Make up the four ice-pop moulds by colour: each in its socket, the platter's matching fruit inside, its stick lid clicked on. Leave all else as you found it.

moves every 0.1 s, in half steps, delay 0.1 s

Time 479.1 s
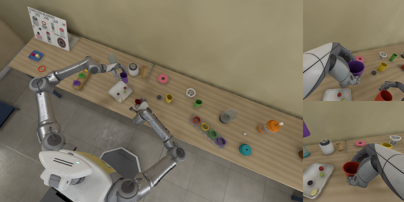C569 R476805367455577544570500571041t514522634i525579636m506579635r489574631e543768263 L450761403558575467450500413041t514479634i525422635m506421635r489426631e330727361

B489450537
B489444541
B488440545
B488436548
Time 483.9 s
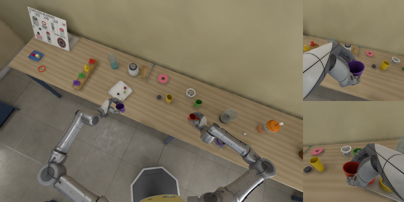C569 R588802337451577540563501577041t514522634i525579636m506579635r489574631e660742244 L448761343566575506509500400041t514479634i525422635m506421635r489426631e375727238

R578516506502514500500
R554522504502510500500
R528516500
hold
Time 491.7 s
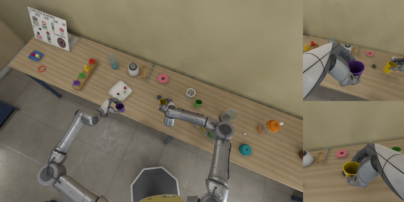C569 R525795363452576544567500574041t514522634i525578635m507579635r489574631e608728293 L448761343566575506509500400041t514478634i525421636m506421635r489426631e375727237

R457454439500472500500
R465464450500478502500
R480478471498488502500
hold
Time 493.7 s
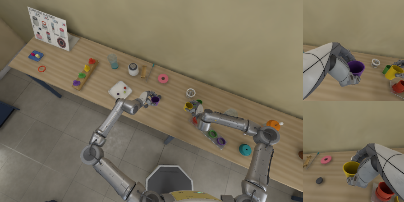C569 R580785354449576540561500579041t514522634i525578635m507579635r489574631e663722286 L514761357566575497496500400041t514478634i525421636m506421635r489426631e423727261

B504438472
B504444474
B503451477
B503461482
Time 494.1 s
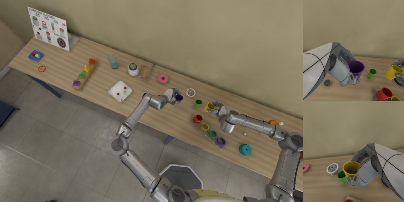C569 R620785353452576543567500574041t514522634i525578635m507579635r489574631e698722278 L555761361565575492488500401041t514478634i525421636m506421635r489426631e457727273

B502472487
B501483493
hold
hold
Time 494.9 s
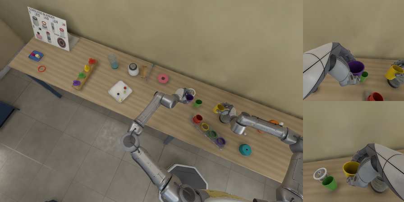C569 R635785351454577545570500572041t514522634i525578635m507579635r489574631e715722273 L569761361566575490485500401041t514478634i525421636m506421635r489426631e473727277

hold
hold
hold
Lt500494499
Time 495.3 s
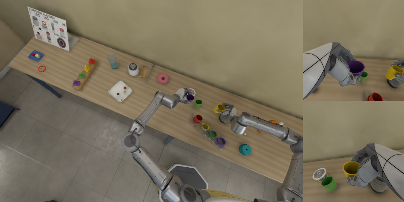C569 R635785351454576545570500572041t514522634i525578635m507579635r489574631e715722273 L570761361565575490484500401041t514478634i525421636m506421636r489426631e474727277

R501498496
R491508478 Lt500494499
R479522454 Lt500494499
R464536432 Lt500494499
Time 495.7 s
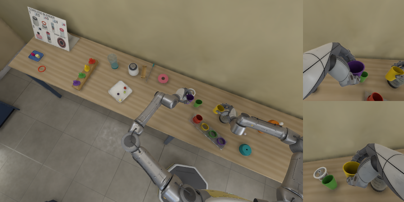C569 R634786349454576545570500572041t514522634i525578635m507579635r489574631e715722273 L570761361565575490485500401041t514478634i525421636m506421636r489426631e473727277

R454546418 Lt500494499
R449552413 Lt500494499
R450556417 Lt500494499
R462556433 Lt500494499
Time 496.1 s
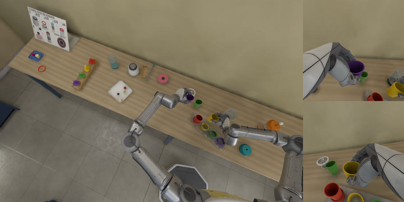C569 R623796333454576545570500572041t514522634i525578635m507579635r489574631e710730276 L570761361565575490485500401041t514478634i525421636m506421636r489426631e474727277

R475554452 Lt500494499
R488536474 Lt500494499
Lt500494499
Lt500494499
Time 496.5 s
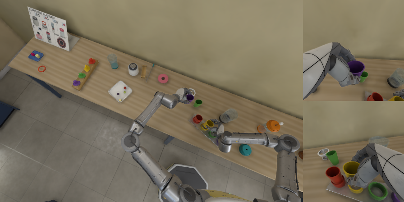C569 R618806325454576545570500571041t514522634i525578635m507579635r489574631e704740277 L570761361565575490485500401041t514478634i525421636m506421636r489426631e474727277

Lt500494499
Lt499494499
Lt499494499
R501504496498500500500 Lt499494499
R501520496496500497500 Lt499494499
R499536494496502497500 Lt499494499
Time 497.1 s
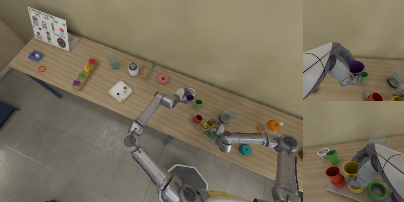C569 R618806325454577545570500572041t514522634i525578635m507579635r489574631e704740277 L570761361565575490485500401041t514478634i525421636m506421636r489426631e474727277

R501544496 Lt499494499
R502540498 Lt499494499
R503532496 Lt499494499
R503518496 Lt499494499
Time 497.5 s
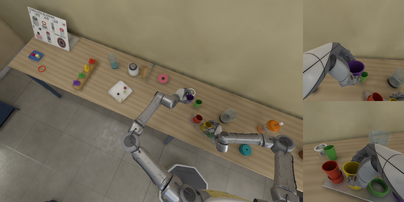C569 R618815325455578544570501571041t514522634i525578635m507579635r489574631e702746277 L570761361565575490485500401041t514478634i525421636m506421636r489426631e474727277

Lt499494499
Lt499494499
Lt499494499
Lt499494499
Lt499494499
Lt499494499
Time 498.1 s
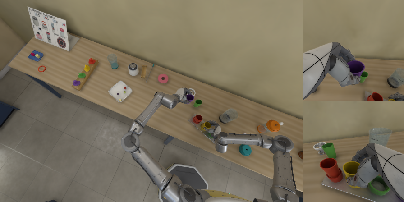C569 R618817324455578544571501571041t514522634i525578635m507579635r489574631e702747277 L570761361565575490485500401041t514478634i525421636m506421636r489426631e474727277

Lt499494499
Lt499494499
Lt499494499
Lt499494499
Lt499494499
Rt500505500i499497500 Lt499494499i500504499
Rt500502500i500499500m500499500 Lt499494499
Rt500500499i500501500m500501500r500501500 Lt499494499
Rt500499500 Lt499494499i500503500
Ri500501500m500501500 Lt499494499
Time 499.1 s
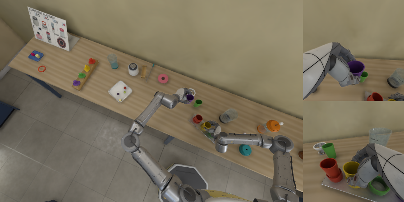C569 R618817324455578544571501571042t514521634i525579635m507580635r489574631e702747277 L570761361565575490485500401041t514478634i525422635m506421636r489426631e474727277

Rt500499500i500501500m500501500r500502500 Lt499494499
Rt500498500i500503500m500503500r500503500 Lt499494499
Rt499496500i500504500m500505500r500505500 Lt499494499
Ri500505500r500507500 Lt499494499
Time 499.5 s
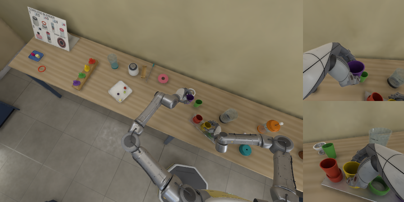C569 R618817324455578544571501571045t514520634i525581635m507582635r489577631e702747277 L570761361565575490485500401041t514478634i525421636m506421636r489426631e474727277

Rr500508500 Lt499494499
Lt499494499
Lt499494499
Lt499494499
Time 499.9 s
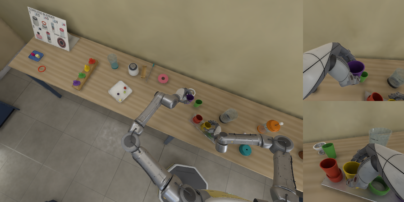C569 R618817324455578544571501571053t513516634i525585635m507586635r489585631e702747277 L570761361565575490485500401041t514478634i525421636m506421636r489426631e474727277

R502474498 Lt499494499
R502446498500498500500 Lt499494499
R503432519500488500500 Lt499494499
R503438545500476500500 Lt499494499
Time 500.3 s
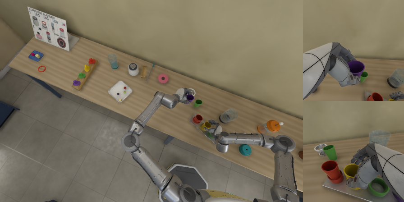C569 R618812325455578544570501571053t513516634i525585635m507586635r489586631e703744277 L570761361565575490484500401041t514478634i525421636m506421636r489426631e474727277

R503454571502468502500 Lt499494499
R505472586502466502500 Lt499494499
R506484594501464504500e510456500 Lt499494499
R503490596501462504500 Lt499494499
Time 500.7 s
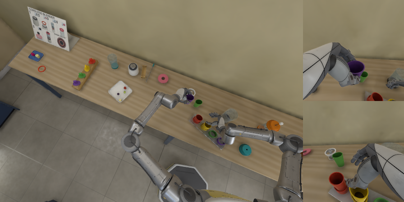C569 R618803337447578534555501584053t513516634i525585635m507586635r489586631e708733276 L570761361565575490485500401041t514478634i525421636m506421636r489426631e474727277

R504494594502462502500 Lt499494499
R504498592502464502500 Lt499494499
R504498576502472502500 Lt499494499
R502500555502480502500 Lt499494499
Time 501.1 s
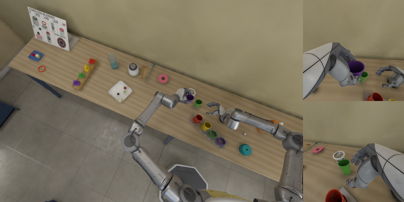C569 R618802357438577518530502595053t513516634i525585635m507586635r489586631e705724279 L570761361565575490485500401041t514478634i525421636m506421636r489426631e473727277

R502502541502484502500e431454530 Lt499494499
R499508534501484504500e391430536 Lt499494499
R504504541504486503500e357424536 Lt499494499
R507506548506484501500e354460530 Lt499494499
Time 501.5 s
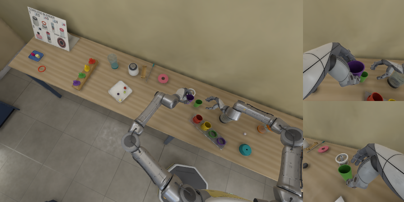C569 R618804366435575509516502599053t513516634i525585635m507586635r489586631e691713285 L570761361565575490485500401041t514478634i525421636m506421636r489426631e473727277

R503512535502484498500e388500519 Lt499494499
R502510514500490498500 Lt499494499
Lt499494499
Lt499494499
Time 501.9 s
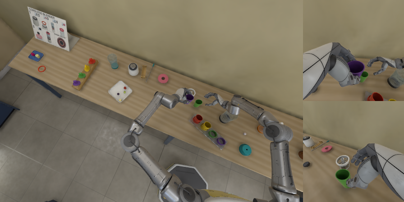C569 R618805375434575504506500600053t513516634i525585635m507586635r489586631e671708289 L570761361566575490485500401041t514478634i525421636m506421636r489426631e474727277

R503500492 Lt499494499
R493508493 Lt499494499
R475528494e483540507 Lt499494499
R460548496500502500500e479560507 Lt499494499
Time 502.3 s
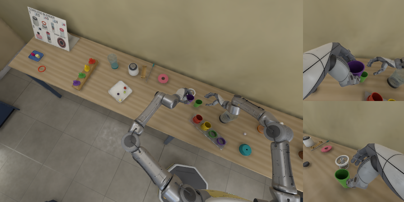C569 R618807374434575504506500600053t513516634i525585635m507586635r489586631e670711290 L570761361565575490485500401041t514478634i525421636m506421636r489426631e473727277

R454556497e470570508 Lt499494499
R458552497 Lt499494499m500503499
R466538497 Lt499494499
R479522495 Lt499494499
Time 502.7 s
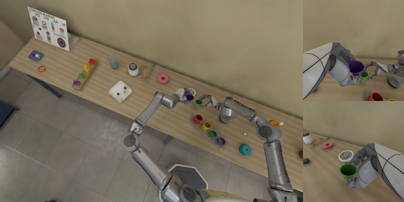C569 R608818375434575504507500600053t513516634i525585635m507586635r489586631e665722291 L570761361565575490485500401041t514478634i525422636m506421635r489426631e473727277

R493508495 Lt499494499m500502499
Lt499494499
Lt499494499
Lt499494499
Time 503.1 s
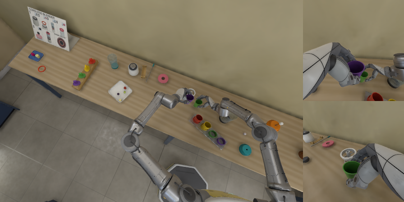C569 R606820375434575505507500600053t513516634i525585635m507586635r489586631e664724291 L570761361565575490485500401041t514478634i525422636m506421635r489426631e474727277

Lt499494499
Lt499494499
R503498492 Lt499494499
Lt499494499
Lt499494499
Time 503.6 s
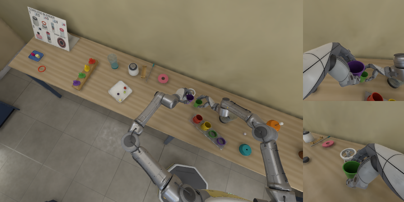C569 R606820375434575505507500600053t513516634i525585635m507586635r489586631e664724291 L570761361565575490485500401041t514478634i525422636m506421635r489426631e474727277

Lt499494499
Lt499494499
Rt500502500i500499500m500499500r500499500 Lt499494499
Rt501506500i500495500m500495500r500496500 Lt499494499
Rr500495500 Lt499494499
Ri500495500m500495500r500495500 Lt499494499
Rt501504500i500495500m500495500r500495500 Lt499494499
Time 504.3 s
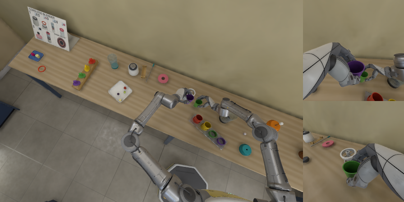C569 R606820375434575505507500600045t514521634i525582635m507582635r489583631e665724291 L570761361565575490485500401041t514478634i525422636m506421635r489426631e474727277

Ri500495500m500495500r500495500 Lt499494499
Rt500501500i500499500m500499500r500495500 Lt499494499
Rt500505499i499498499 Lt499494499
R503496494t500506499r500498500 Lt499494499
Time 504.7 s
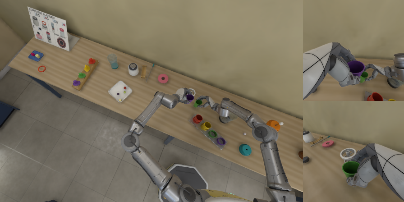C569 R606820375434575505507500600041t514521634i525579636m507579636r489577631e665724291 L570761361565575490485500401041t514478634i525422636m506421635r489426631e474727277

R503472494t501507499i499496499m500497499r500498500 Lt499494499
R503444494t500506499r500498500 Lt500494499
R501416494t500506499i500496500 Lt500494499
R503402494t500506499 Lt500494499
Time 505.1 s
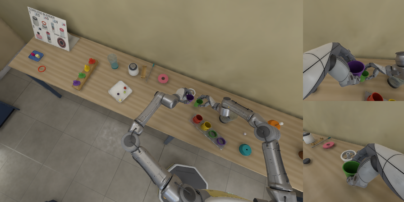C569 R606815375434575505507500600041t514522634i525579635m507579635r489574631e666719291 L570761361565575490484500401041t514478634i525422636m506421635r489426631e474727277

R503396494 Lt500494499
R503398496 Lt500494499
R503412496 Lt500494499
R503428496 Lt500494499
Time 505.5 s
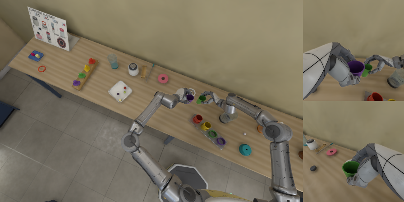C569 R606795375434575505507500600041t514522634i525579636m507579635r489574631e665700289 L570761361565575490484500401041t514478634i525422636m506421635r489426631e473727277

R503456494 Lt500494499
Lt500494499
R503496496 Lt500494499
Lt500494499
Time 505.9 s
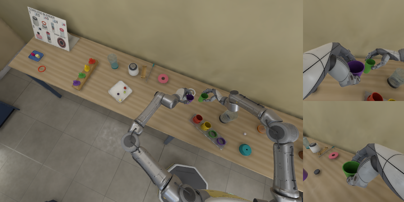C569 R607785374434575505507500600041t514522634i525579636m507579635r489574631e662691287 L570761361565575490484500401041t514478634i525422636m506421635r489426631e474727277

Lt500494499
Lt500494499 B500504495
Lt500494499 B500513486
Lt500494499 B501524474
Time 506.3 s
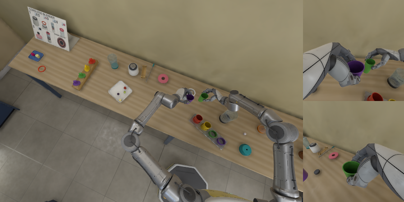C569 R607785375434575505508500600041t514522634i525579636m507579635r489574631e662691286 L570761361565575490484500401041t514478634i525422636m506421635r489426631e473727278

Lt500494499 B501534463
Lt500494499 B502543453
Lt500494499 B503551445
Lt500494499 B504556439
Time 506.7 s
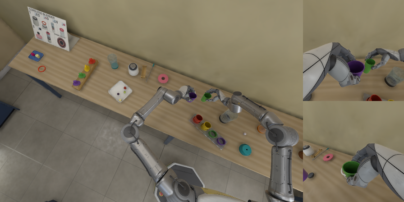C569 R614785375435575512518500598041t514522634i525579636m507579635r489574631e659691282 L576761366564575483474500403041t514478634i525422636m506421635r489426631e471727292

Rt500506499 Lt500494499 B503559436
Rt500506499 Lt500494499 B504561433
Rt500506499 Lt500494499 B504559434
Rt500506499 Lt500494499 B504557437
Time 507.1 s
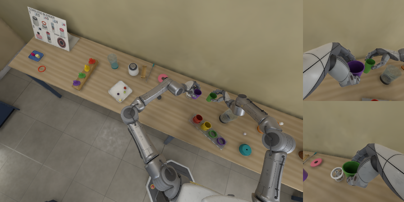C569 R625785375438575523535500594041t514522634i525579636m507579635r489574631e653691275 L586761372560575472457500410041t514478634i525422636m506421635r489426631e470727320

Rt500506499 Lt500494499 B503553442
Rt500506499 Lt500494499 B503546449
Rt500506499 Lt500494499 B502537458
Rt500506499 Lt500494499 B501528469
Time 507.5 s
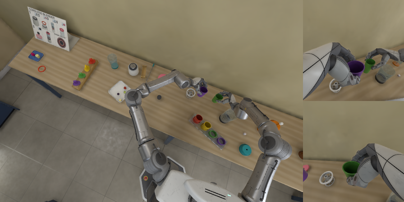C569 R637785372444575534552500585041t514522634i525579636m507579635r489574631e646691268 L599761377554575461441500419041t514478634i525422636m506421635r489426631e476727349

Rt500506499 Lt500494499 B500518481
Rt500506499 Lt500494499
Rt500506499 Lt500494499
Rt500506499 Lt500494499
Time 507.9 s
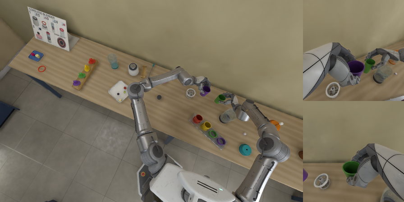C569 R640785371445575537556500583041t514522634i525579636m507579635r489574631e645691267 L602761378552575458437500422041t514478634i525422636m506421635r489426631e477726354

Rt500506499 Lt500494499
Rt499506499 Lt500494499
Rt499506499 Lt500494499i499504499
Rt499506499 Lt500494499
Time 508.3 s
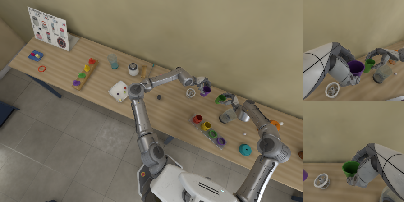C569 R641785371445575537556500583041t514522634i525579636m507579635r489574631e644691267 L602761378552575459437500422041t514478634i525422636m506421635r489426631e477727353

Rt499506499 Lt500494499
Rt499506499 Lt500494500m500502500
Rt499506499 Lt500494500
Rt499506499 Lt500494500
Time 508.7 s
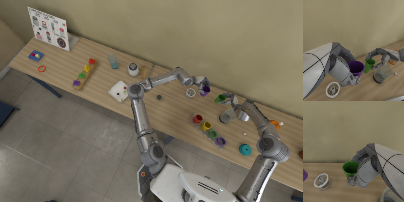C569 R640785371445575537556500583041t514522634i525579636m507579635r489574631e644691267 L602761378552575459437500422041t514479634i525422635m506421635r489426631e476727353

Rt499506499 L503502480t500493499
Rt499506499 L507508453t500493499
Rt499506499 L516512426500502500500t500493499
Rt499506499 L523514406t500494499
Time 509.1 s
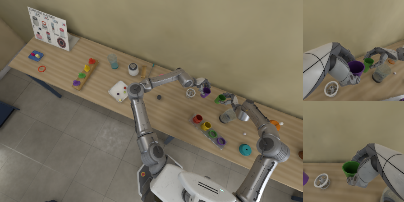C569 R640785371445575537556500583041t514522634i525579636m507579635r489574631e644691267 L603762374552575458437500422041t514479634i525422635m506421635r489426631e476726353

Rt499506499 L526520397500504500500t500494499
Rt499506499 L531522393t500494499i500503500
Rt499506499 L532522396t500494499
Rt499506499 L534522396500502502500t500494499
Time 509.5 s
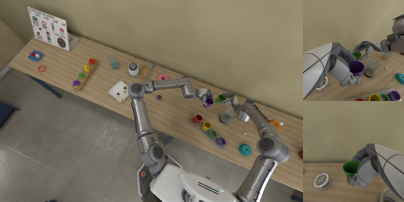C569 R640785371445575537556500583041t514522634i525579636m507579635r489574631e644691267 L608767351551575458436501423041t514478634i525422636m506421635r489426631e480724354

Rt499506499 L540522397500504502500t499494499
Rt499506499 L544522400t499494499
Rt499506499 L550522402500502500500t499494499
Rt499506499 L555522405500502500500t499494499
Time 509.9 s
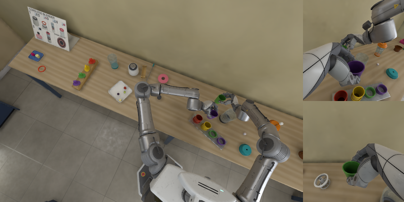C569 R640785371445575537556500583041t514522634i525579636m507579635r489574631e644691267 L615772333550575457435500424041t514478634i525422636m506421635r489426631e489727356

Rt499506499 L563522411500504500500t499494499
Rt499506499 L570522416t499494499
Rt499506499 L575524423t499494499
Rt499506499 L578528429500502500500t499494499
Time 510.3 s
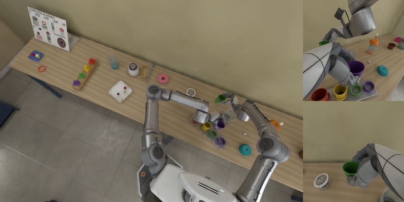C569 R640785371445575537556500583041t514522634i525579636m507579635r489574631e644691267 L627777314549575456433500426041t514478634i525422636m506421635r489426631e507737356

Rt499506499 L575540435t499494499e596538479
Rt499506499 L570554442502502500500t499494499e587544473
Rt499506499 L558570452502502500500t499494499
Rt499506499 L544584462500502500500t499494499
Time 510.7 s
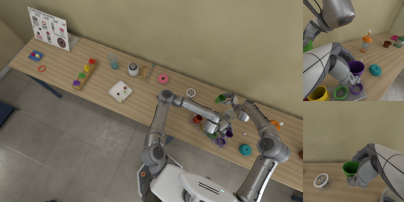C569 R640785371445575537556500583041t514522634i525579636m507579635r489574631e644691267 L643786301548575455432500427041t514478634i525422636m506421635r489426631e527746351

Rt499506499 L526584476t499494499
Rt499506499 L510574489t499494499
Rt499506499 L501552496t499494499
Rt499506499 L498522500t499494499
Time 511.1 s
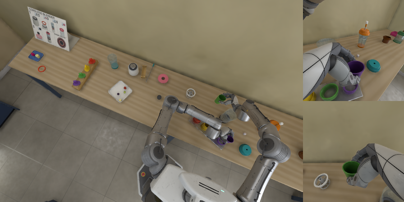C569 R641785371445575537556500583041t514522634i525579636m507579635r489574631e644691267 L649803295548575454431500428041t514478634i525422636m506421635r489426631e534758345

Rt499506499 Lt499494499
Rt499506499 L498496498502502500500t499494499
Rt499506499 Lt499494499
Rt499506499 L500498498500500500500t499494499
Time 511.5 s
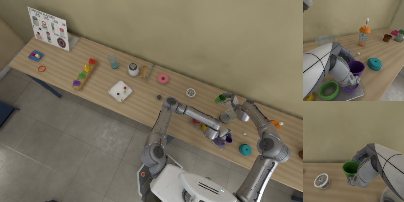C569 R640785371445575537556500583041t514522634i525579636m507579635r489574631e644691267 L649806295548575454431500428041t514478634i525422636m506421635r489426631e533759345

Rt499506499 Lt499494499
Rt499506499 L496510497t499494499
Rt499506499 L492526497t499494499
Rt499506499 L492540497t499494499
